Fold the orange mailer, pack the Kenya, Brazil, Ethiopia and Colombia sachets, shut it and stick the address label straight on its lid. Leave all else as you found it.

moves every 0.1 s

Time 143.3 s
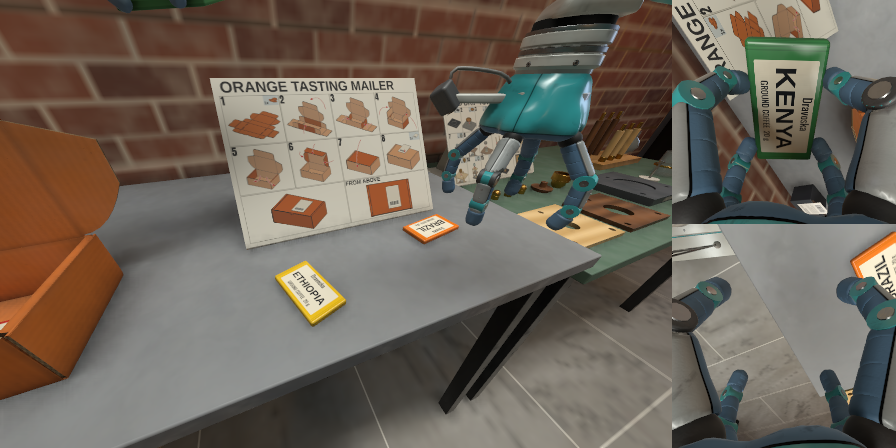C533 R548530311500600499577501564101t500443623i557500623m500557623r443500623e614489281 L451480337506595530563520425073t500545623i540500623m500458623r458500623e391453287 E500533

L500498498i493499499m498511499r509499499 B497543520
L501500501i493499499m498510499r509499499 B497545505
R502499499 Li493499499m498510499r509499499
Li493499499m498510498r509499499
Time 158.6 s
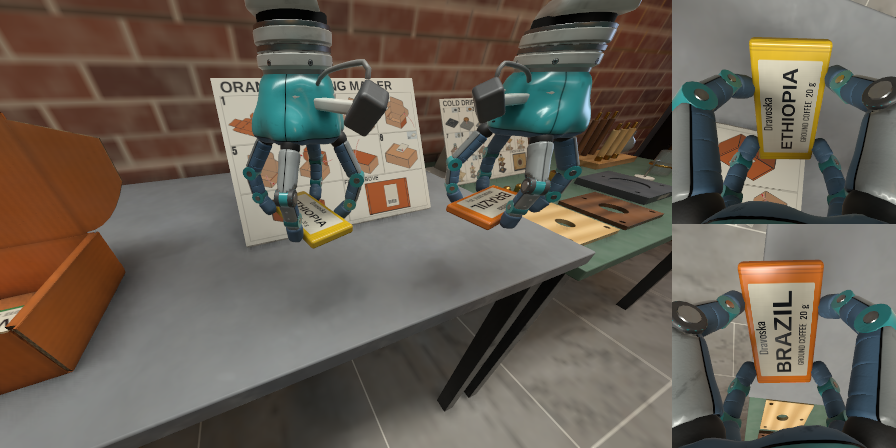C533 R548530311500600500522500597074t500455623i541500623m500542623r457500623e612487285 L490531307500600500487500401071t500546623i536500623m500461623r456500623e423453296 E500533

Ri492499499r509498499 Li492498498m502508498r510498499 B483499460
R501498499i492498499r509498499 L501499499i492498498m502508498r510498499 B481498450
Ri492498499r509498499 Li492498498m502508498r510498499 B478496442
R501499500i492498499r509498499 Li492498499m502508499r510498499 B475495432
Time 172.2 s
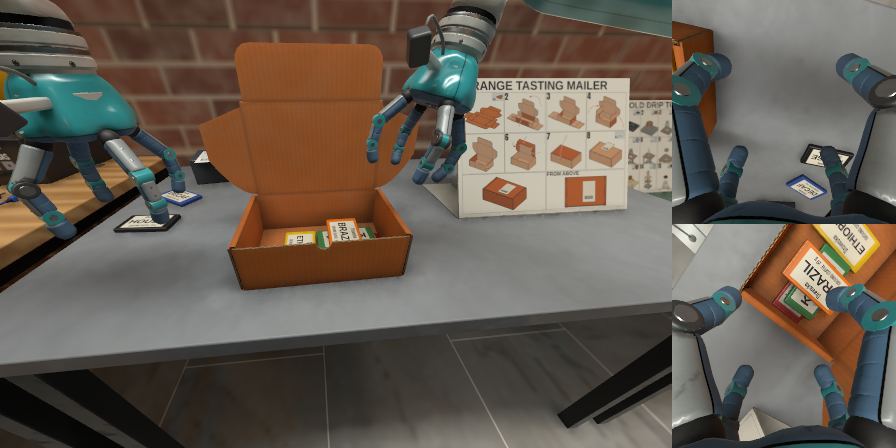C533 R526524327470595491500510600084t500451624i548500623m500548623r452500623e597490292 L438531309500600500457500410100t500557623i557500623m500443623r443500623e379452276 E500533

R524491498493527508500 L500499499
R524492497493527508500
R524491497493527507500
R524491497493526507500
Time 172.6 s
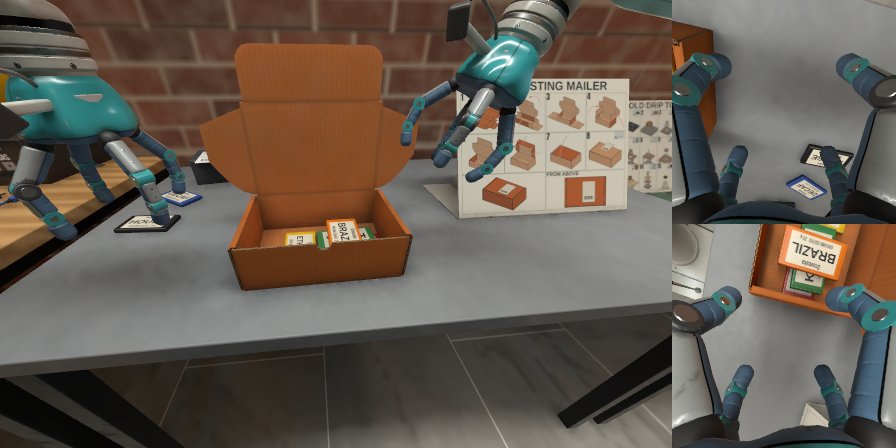C533 R536520326456590496538522590084t500451624i548500623m500548623r452500623e610492284 L438532309500600500457500410100t500557623i557500623m500443623r443500623e378452276 E500533

R517493498495518505500
R506497499498508502500
hold
hold
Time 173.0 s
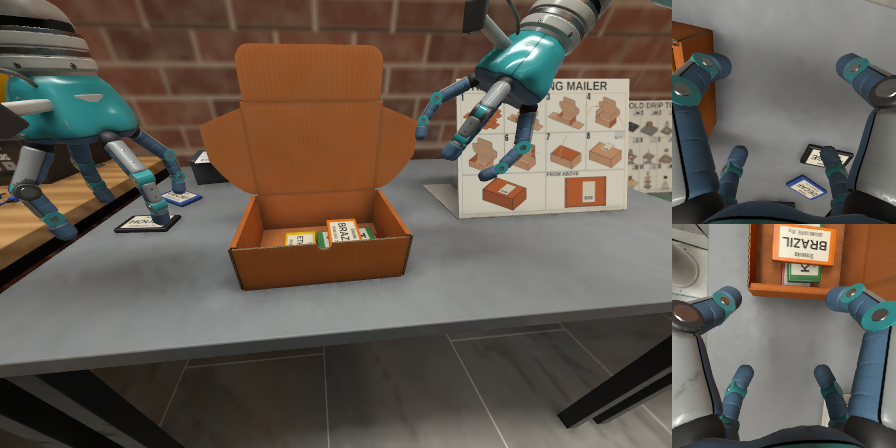C533 R539520326453588499548527583084t500451624i548500623m500548623r452500623e615493280 L438532309500600500457500410100t500557623i557500623m500443623r443500623e379452276 E500533

R500498499
Le499505500
Le494518499
Le491527498
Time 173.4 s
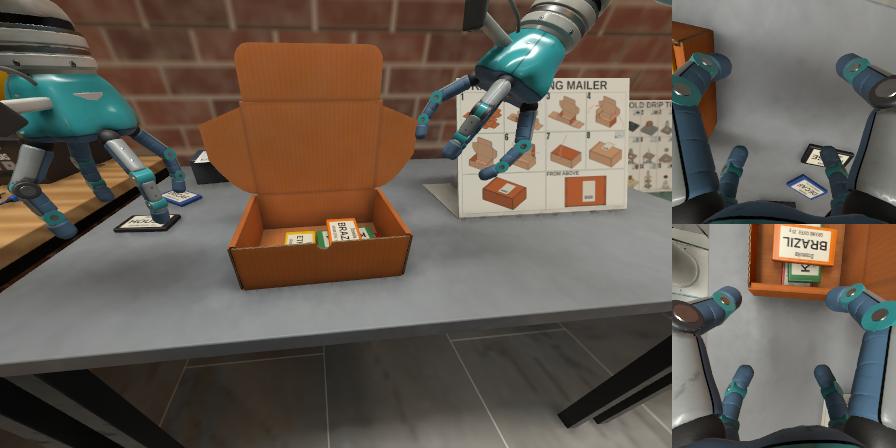C533 R539519326453588499548527584084t500451624i548500623m500548623r452500623e615493280 L438531309500600500457500410100t500557623i557500623m500443623r443500623e377456276 E500533

Le492529498
Le494529499
Le496529498
Le497530498
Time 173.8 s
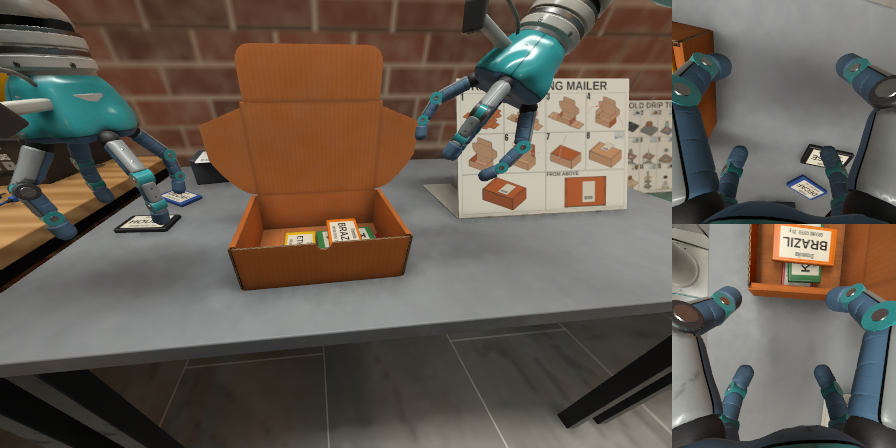C533 R539519326453588499548527584084t500451624i548500623m500548623r452500623e615493280 L438532309500600500457500410100t500557623i557500623m500443623r443500623e375468275 E500533

L500498500e497530497
Le500530498
Le502531498
Le504534497
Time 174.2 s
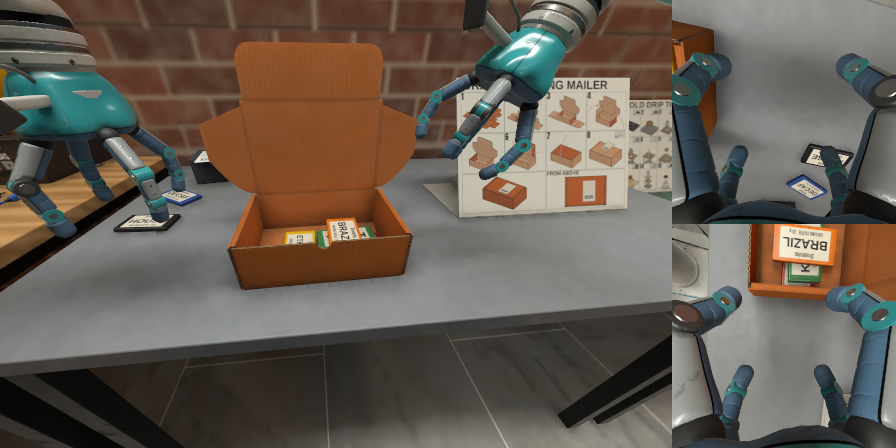C533 R539519326453588499548527584084t500451624i548500623m500548623r452500623e615493280 L438531309500600500457500410100t500557623i557500623m500443623r443500623e375482274 E500533

L499499500e505535496
Le508535496
Le510533497
hold
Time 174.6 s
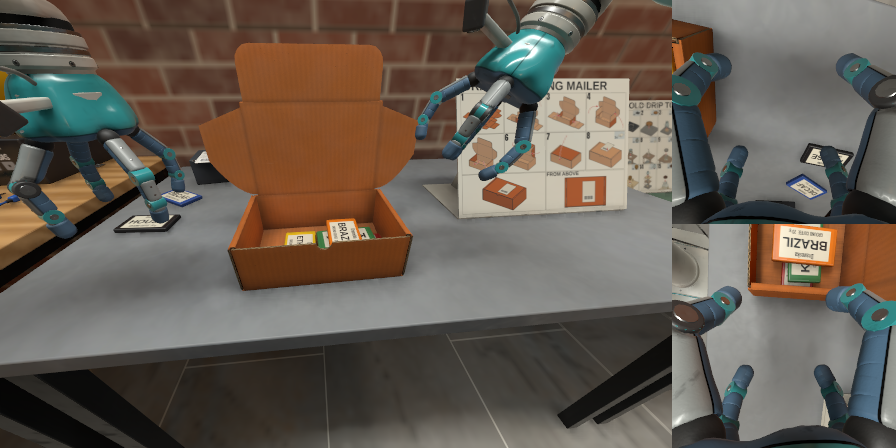C533 R539519326453588499548527584084t500451624i548500623m500548623r452500623e615493280 L438531309500600500457500410100t500557623i557500623m500443623r443500623e378497273 E500533

hold
L500498499
hold
hold
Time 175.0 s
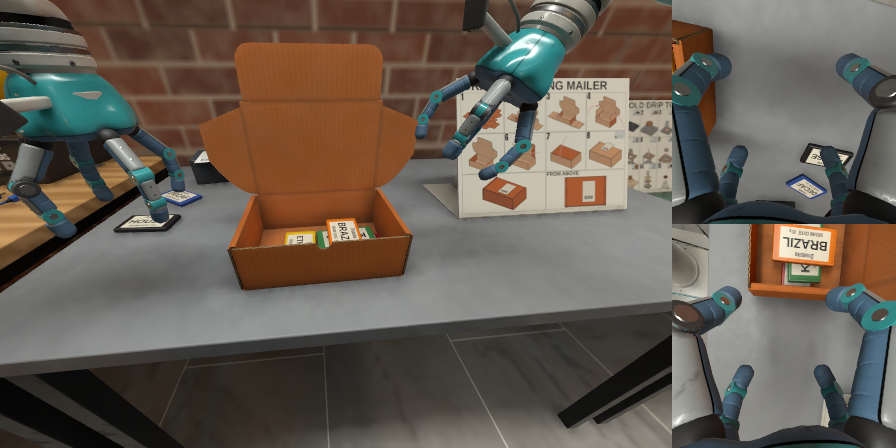C533 R539519326453588499548526584084t500451624i548500623m500548623r452500623e615493280 L438531309500600500457500410100t500557623i557500623m500443623r443500623e379497273 E500533

R505489503507491506500t500506500i494500500m500494500r506500500 L500485505499492488500t500495500i494500500m500506500r506500500e488489493
R510478507513481511500t500512500i488500500m500488500r512500500 L501471510498485476500t500489500i488500500m500512500r512500500e477477486
R511475508516479513500t500511500i488500500m500488500r512500500 L502466512498483473500i488500500m500512500r512500500e478484483
R509476509516479514500t500512500i488500500m500488500r512500500 L502466512498483472500t500493500i488500500m500512500r512500500
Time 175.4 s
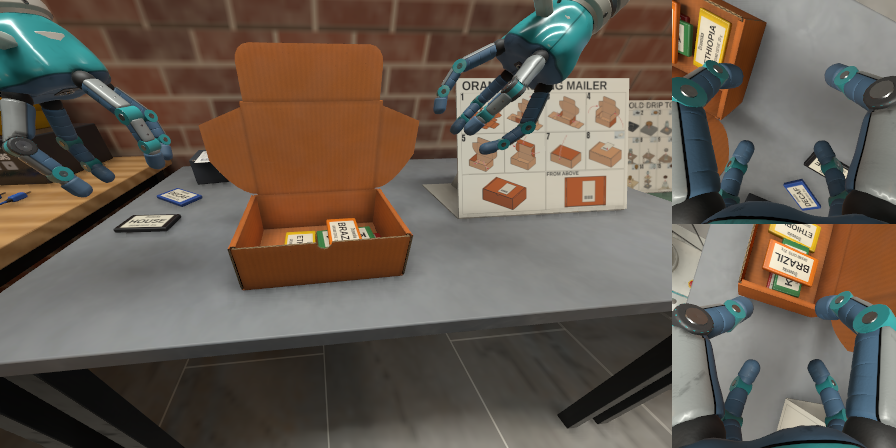C533 R542511330439579501521515597062t500462624i538500623m500538623r462500623e618493278 L439520314532595501478508403080t500547623i546500623m500454623r454500623e372491268 E500533

R507476512517479514500t500513500i488500500m500488500r512500500 L502466513498483472500t500496500i488500500m500512500r512500500e489510482
R504477513517479513500t500504500i497500500m500497500r503500500 L502467514498484472500t500496500i488500500m500512500r512500500e494514485
R500479516517480513500t500506498i492500498m500492498r508500498 L504467518501488472500t500494500i488500500m500512500r512500500e498517488
R496480519518481514500t500504500i497500500m500496500r504500500 L506467523506494473500t500488500i488500500m500512500r512500500
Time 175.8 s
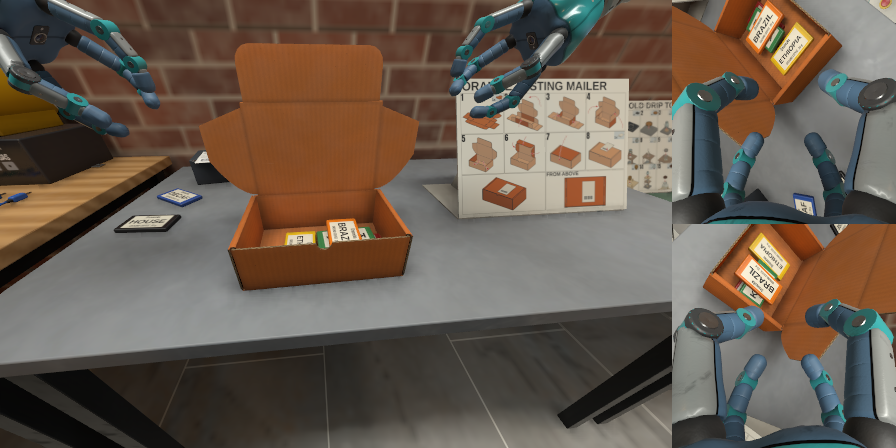C533 R543501337424565498489490599044t500472623i529500622m500529623r471500622e617495279 L441505322567573512503513401060t500541623i533500623m500467623r467500623e369497262 E500533

R492481522519481515500t500504500i496500500m500495500r504500500 L508471529512503476500t500488500i495500500m500505500r505500500
R487482525519481515500t500501500i500500501m500499500r501500500 L510476533519512481500t500487500i495500500m500505500r505500500
R483484528519482515500t500505498i493500498m500493498r507500498 L512479536523517485500t500497499i495500499m500506499r506500499
R482485528519482515500t500502500i499500500m500498500r501500500 L512482535523518488500t500495498i488500497m500512497r512500497
